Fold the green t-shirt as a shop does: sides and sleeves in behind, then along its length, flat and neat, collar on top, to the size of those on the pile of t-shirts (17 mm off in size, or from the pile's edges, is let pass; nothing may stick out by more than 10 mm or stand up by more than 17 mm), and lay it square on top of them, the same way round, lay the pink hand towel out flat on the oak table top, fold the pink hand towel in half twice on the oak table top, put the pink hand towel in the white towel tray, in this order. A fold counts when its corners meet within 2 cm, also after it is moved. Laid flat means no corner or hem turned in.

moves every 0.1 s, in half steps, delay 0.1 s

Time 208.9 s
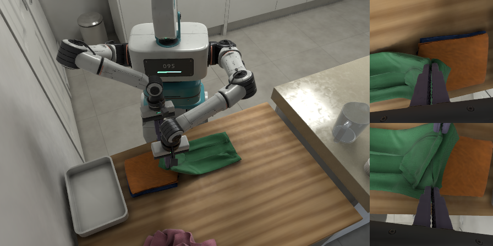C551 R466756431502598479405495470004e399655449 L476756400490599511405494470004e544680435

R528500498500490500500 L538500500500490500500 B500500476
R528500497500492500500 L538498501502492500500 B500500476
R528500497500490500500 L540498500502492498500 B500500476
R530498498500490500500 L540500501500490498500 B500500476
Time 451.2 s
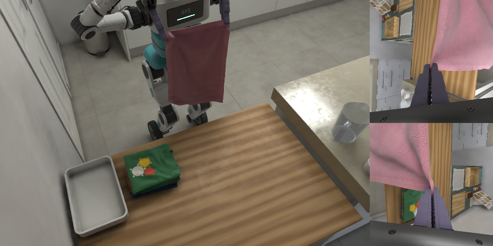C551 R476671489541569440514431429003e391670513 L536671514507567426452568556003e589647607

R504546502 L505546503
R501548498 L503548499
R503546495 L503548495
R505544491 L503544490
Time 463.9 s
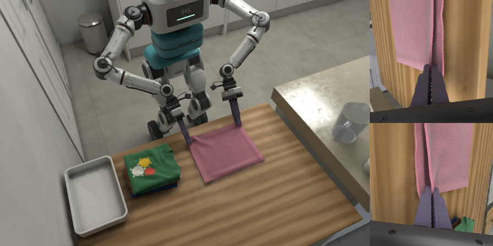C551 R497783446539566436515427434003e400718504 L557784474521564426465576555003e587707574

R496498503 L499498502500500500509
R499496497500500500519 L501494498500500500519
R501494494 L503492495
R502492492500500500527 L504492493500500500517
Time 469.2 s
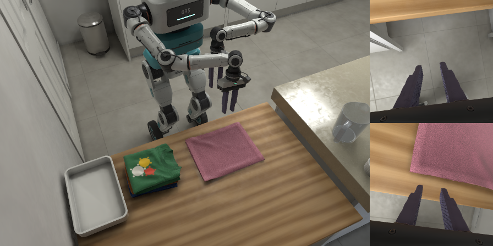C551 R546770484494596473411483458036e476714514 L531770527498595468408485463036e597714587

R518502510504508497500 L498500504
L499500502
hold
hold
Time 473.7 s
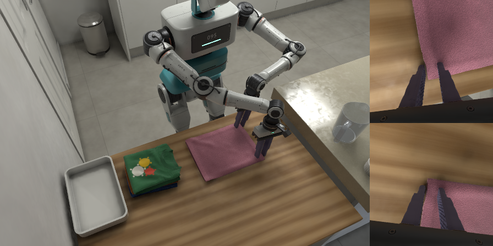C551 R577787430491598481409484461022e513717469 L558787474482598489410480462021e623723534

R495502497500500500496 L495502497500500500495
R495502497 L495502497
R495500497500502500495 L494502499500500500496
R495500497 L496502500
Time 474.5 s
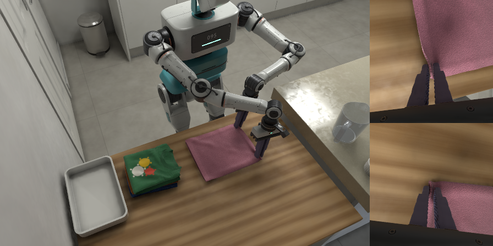C551 R575786429491598481409484462005e511718467 L556787472482598488410479462006e622723533

hold
hold
R496496498 L496500503
R495488497500500500490 L495492502503500499490
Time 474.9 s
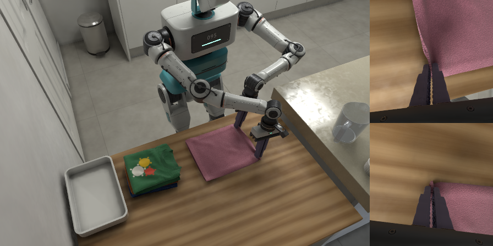C551 R575786429491598481409484462005e510718466 L556786472482598488410479462005e622723532

R491480495 L494480499
R489472494 L490472497
R486466492501500498500 L485466494
R482466490502500496500 L481464492
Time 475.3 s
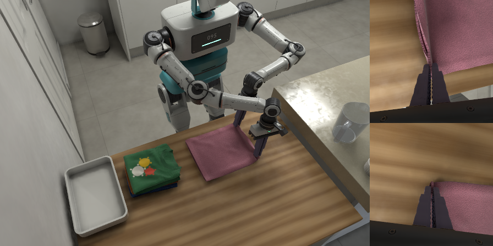C551 R572780428491598481409485462004e506717462 L553781471483598489410480462004e620720530

R480466491503500495500 L480466491499500502500
R478468490503500495500 L477468492
R476468489503500495500 L475468491499500502500
R474470488503500495500 L476470489499500502500
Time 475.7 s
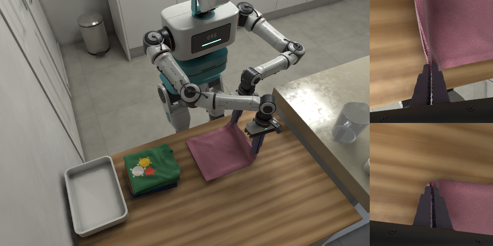C551 R568774426495598483408489462004e500716458 L549774470482598488410479462004e619718527

R474472488503500495500 L474472488
R474474488501500494500 L474474488499500502500
R470476488501500494500 L472476489
R468480487503500495500 L470478488499500502500
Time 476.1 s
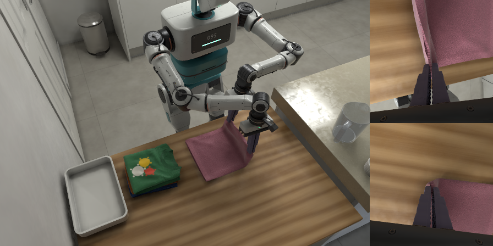C551 R562768424499599484408493462004e492715453 L544768467481597487410478462004e615715522

R468482487503500495500 L466480486499500502500
R469482485503500495500e463508489 L466482486
R466482486504500493500 L468482487499500502500
R466482486504500493500 L468482487
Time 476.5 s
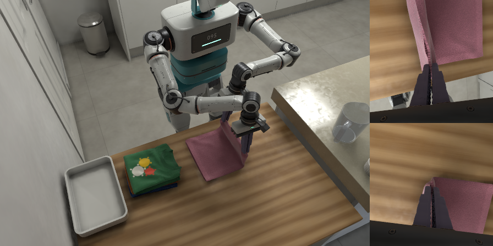C551 R555764421504599486408498461004e484716450 L537764464481597487410477462004e610713517

R466484486503500495500 L466482486497500501500
R467486485503500495500 L467484485496500503500
R467492485503500495500 L469490485
R468496487504500493500 L468498487
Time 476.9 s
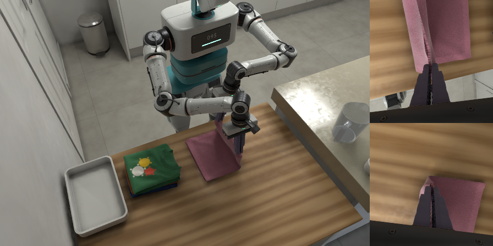C551 R548760418508599488408503461004e475717447 L530760461480597485411475462004e605711513

R468504487504500493500 L466506486499500502500
R466510486502500492500 L466510486
R466514486502500492500 L468514487499500502500
R467516485503500495500 L468516487
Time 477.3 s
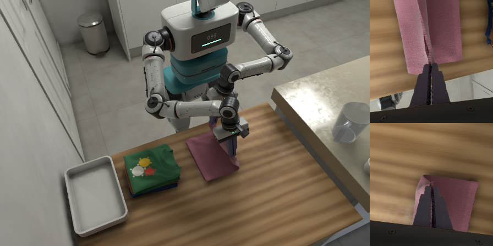C551 R541762415513599490408509462004e466719446 L523762458479597485411475462004e599711510

R467518485503500495500 L467518485496500503500
R466518486504500493500 L466518486
R468520487504500493500 L468518487
R468520487502500492500 L470520488499498502500
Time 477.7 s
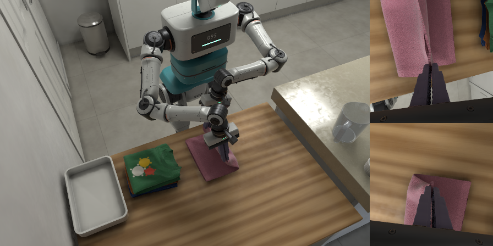C551 R533765412518598493409514462004e457722447 L516765455478596484411473463004e593713508

R471522486502500492500 L470522488
R471524486503500495500 L471524486499500502500
R472528489503500495500 L473526487
R474528490501500494500 L474528490498500504500
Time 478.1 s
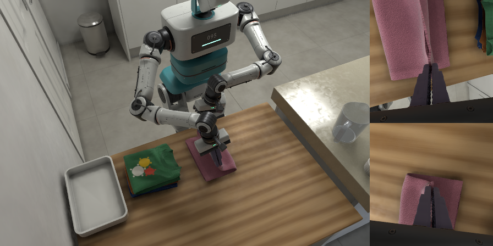C551 R527770409523597495409519462004e449724448 L509771452477596484411473462004e587714506

R475526491501500494500 L475526491
R478524490503500495500 L480524491
R482518490502500496500 L484518491497500501500
R488514493502500496500 L487512495
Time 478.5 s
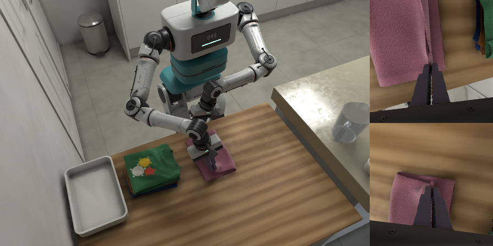C551 R522776407527596496410523462004e443727450 L504776450476596483412471463004e582717505

hold
L498502499
R500500500
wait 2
R498502499 L498502499
R495504497501500498500 L495506497499500502500
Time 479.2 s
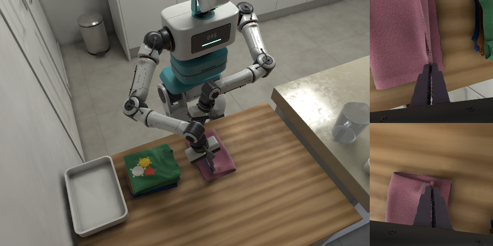C551 R521777406528596497411524462004e441728451 L503777450476595482412471463004e581718505

R491506495502500496500 L489510496
R490508493503500495500 L485514494501500503500
R489512492 L485514494
R489512492 L487514495499500502500
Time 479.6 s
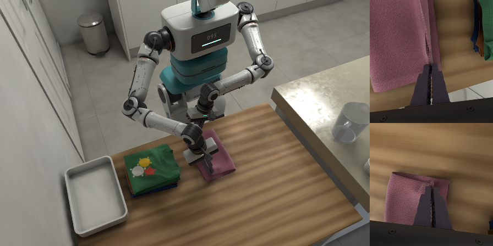C551 R519779405530595498411527463004e440728452 L501780449475595482412470463004e578719505

R492508493 L489512496
R495506497498500499511 L490510497499500502510
R493506496 L490504497
R491504495500500500523 L488498498499500502522
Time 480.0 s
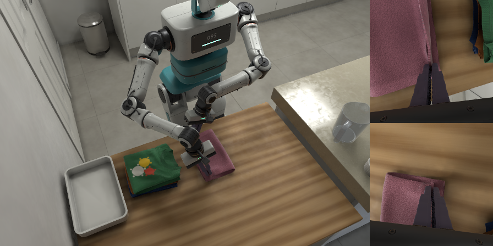C551 R517781404530595498411527463004e439729452 L499782448475595481412469463004e576720505

R488502493 L487496495
R485502494500500500522 L488496493499500502504
R485504494 L488496493498500504500
R487504495 L487498495497500505500
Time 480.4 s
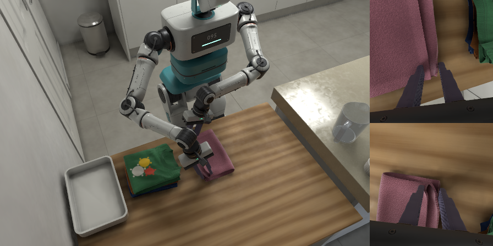C551 R515781403530595498411527463030e437728452 L496781447474595481413468463030e574720504

R487502495 L487500495497500505500
R485502494 L486500492496500507500
R486502492 L484500491495498509500
R484502491 L486500492495498509500
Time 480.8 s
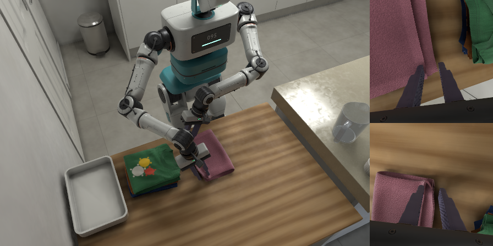C551 R511782402530595498411527463030e435728453 L493781446470593479414464464030e574721505

R483498493 L485498494495500509500
R485494494 L484496496495500509500
R489488496 L487488495
R492480498 L491480495
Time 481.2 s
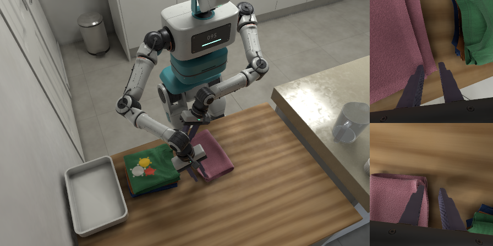C551 R508781400530595498411527463030e433727453 L489780444463590475417457465030e574723505

R496472498 L496470498
R500468500 L502468501
R502478501 L504480502
L502494501
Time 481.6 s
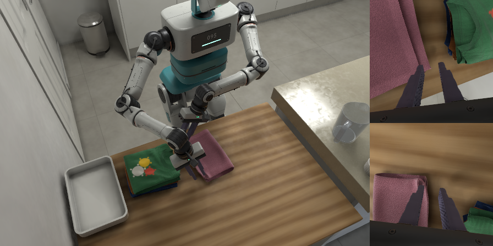C551 R507775400530595497411527463030e433725452 L489774444463590475417456465030e574720504

L500500500
hold
L502498501
R501498503 L509492505
R500496504 L518484510
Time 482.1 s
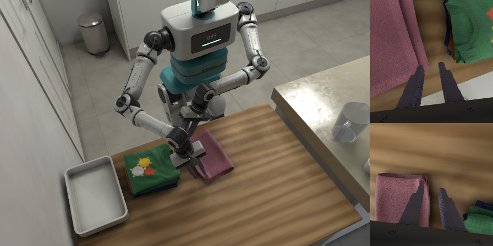C551 R507775400530595498411527463030e433725452 L489774444463590475417456465030e575720504

R496492507 L532474517
R494490511 L542466523
R494488515 L551462528
R495490518 L556464531499500497500
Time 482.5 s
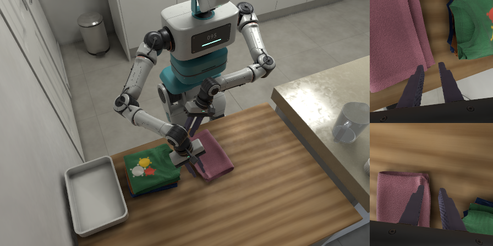C551 R507774401530595498411527463030e432725453 L495769447463590475417456465030e582718505

R495492522501498503500 L560468533498502495500
R493494526501496503500 L561472534499502493500
R492496527501496503500 L563478534499502493500
R491496529501496503500 L565480535499500493500
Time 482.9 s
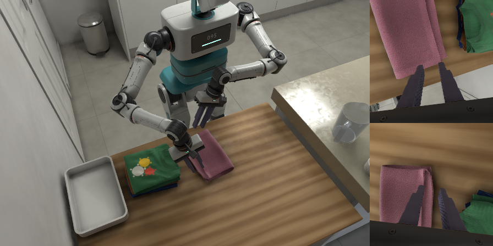C551 R505772407529596498412526461030e428724454 L510761455467590474415459466030e598715510

R493496530500498504500 L565480535500500491500
R493496530500498504500 L565480535499502490500
R492498532501496503500 L565480535498502492500
R492498532501496503497 L565478535499500493500
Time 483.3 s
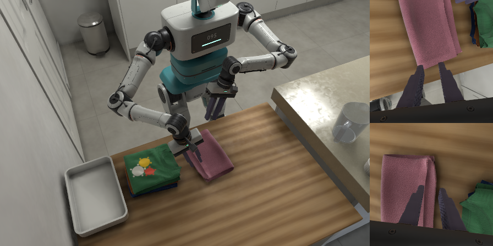C551 R504771412527596498412524460030e425724455 L522757462471592472413463467030e607712515

R492498532503496504500 L566480534500500491500
R489500533503496504497 L565482535500502491500
R490502535500496504497 L567484536499502493500
R489504537500496504500 L567484536499500493500
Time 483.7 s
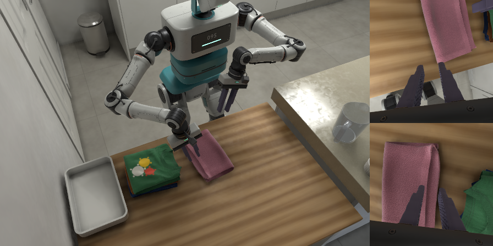C551 R501771420524597500412522457027e421723457 L539752471477593471411468468030e620709525

R488506539 L567484536499500493500
R490508540501496503500 L565484535498500495500
R490508540500496504500 L565486535499502493500
R490508540502496505500 L567486536499502493500
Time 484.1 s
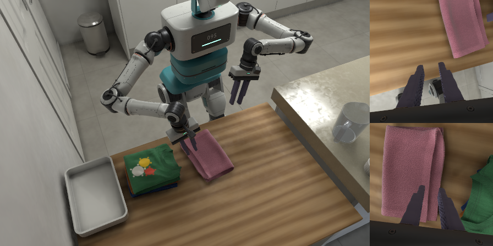C551 R499772428522598500413520455027e418723459 L551749478481593470410471469030e627707534

R488508539502496505500 L567486536499500493500
R488508539 L565486535
R489508537501496503500 L562486532500500496500
R491506534501496503500 L556488531499500493500
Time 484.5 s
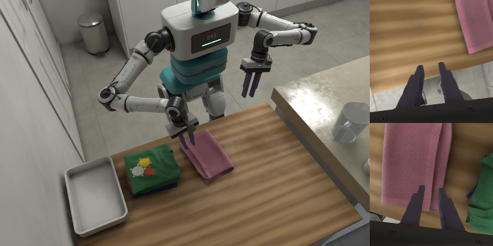C551 R497773437519598501414517453027e415722461 L566746486485594469408475469030e635705547

R492506527501498503500 L544490524
R494504519501498503500 L530494516
L516498509501500498500
hold
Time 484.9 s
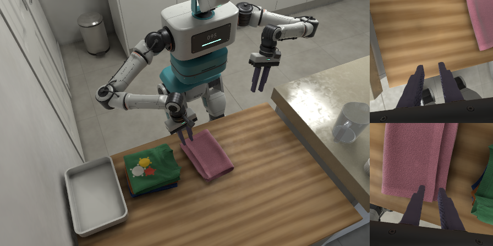C551 R495775443517599501414515451027e412721462 L576743491487594468408477469030e639704558

hold
R500500500
hold
R500504500499500502500
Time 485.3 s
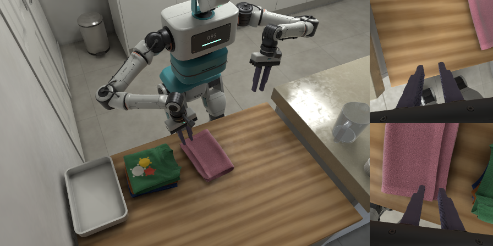C551 R495775443517599501414515451027e413722462 L576743491488594469407478470030e639704558

R499510502500500504500
R501516503499500506500
R501520503499500506497
R500522504498500508500
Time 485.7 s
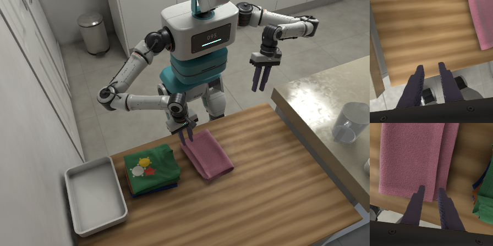C551 R495778443513599501414511451027e415723462 L576743491488594469407478469030e639704558

R500524504498500508500
R501524503499500506500
R501522503
R500518500499500502500
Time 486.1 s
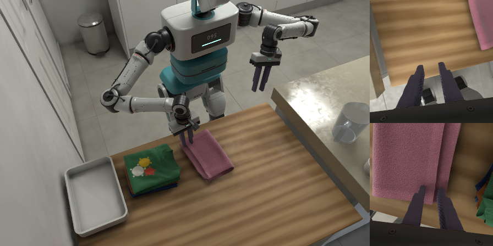C551 R495782444508600500413507451024e417725461 L576743491488594469407478469030e639704558

R500512500500500500497
R502506501500500500500
R504504502500500500495
R505502503
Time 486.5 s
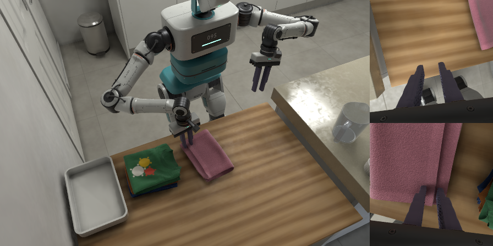C551 R495784444508600500413507451017e417726461 L576743491488594469407478470030e639704558

R504502502500500500497
R504500502
R505500503500500500496
R505502503
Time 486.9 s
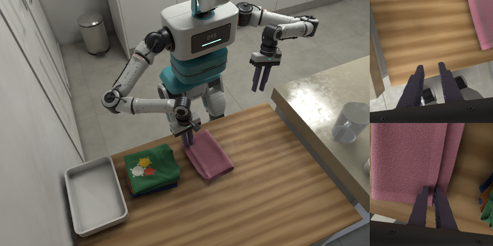C551 R496784444508600500413507451010e418727461 L576743491488594469407478470030e639704558

R504502502500500500495
R504502502500500500495
R503502504
hold
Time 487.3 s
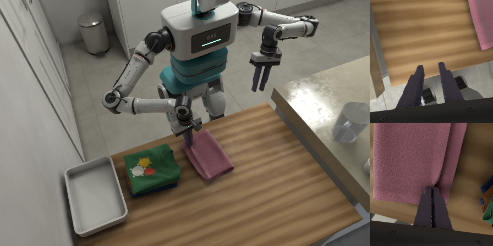C551 R497784445508600499413506451003e419727461 L576743491488594469407478470030e639704558

hold
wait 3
R500500500501500498500
R500498500502500496500
R498494499503500495500
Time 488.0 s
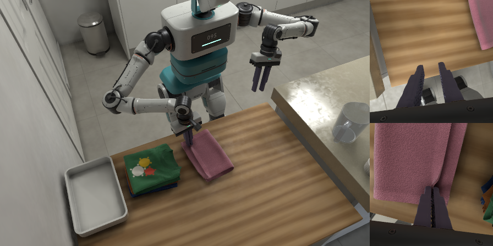C551 R497784445508600499413507451003e418727461 L576743491488594469407478470030e639704558

R496492498503500495500
R495492497504500493500
R494492494502500492500
R490494493502500492500
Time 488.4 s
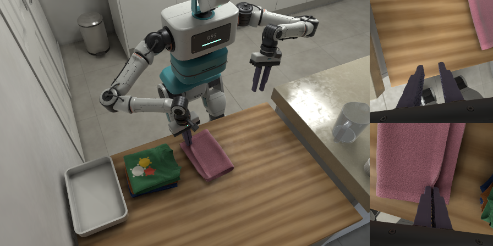C551 R496782445513599502414512451003e416726462 L576743491488594469407478470030e639704558

R490498493505500491500
R490500493504500493500
R491500491501500494500
R492502493502500496500
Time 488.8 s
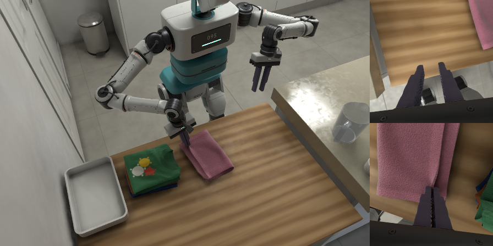C551 R494782443519598504415518451003e411723464 L576743491488594469407478470030e639704558

R493504496502500496500
R496504498
hold
hold
